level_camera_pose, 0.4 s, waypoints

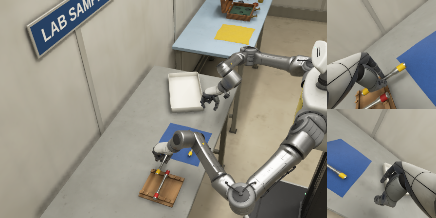R 197 1192 1368, 0 100 0, -92 0 39, 27, tips 14 21 134, 16 81 135, 7 47 80, -11 43 71. L -59 1232 1034, -1 100 0, 92 1 -38, 0, tips 17 -39 134, 17 -63 135, 7 -48 68, -11 -46 60. Base. Camera 1305, -3 66 75, 100 5 0
R549798592500600500408500539027t500500500i500500500m500500500r500500500 L485808508499600500592501462000t500500500i500500500m500500500r500500500 B500500500

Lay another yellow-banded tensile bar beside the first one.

Rr499500500 L500809528500600500592500461000t501486495i502512496r500499500
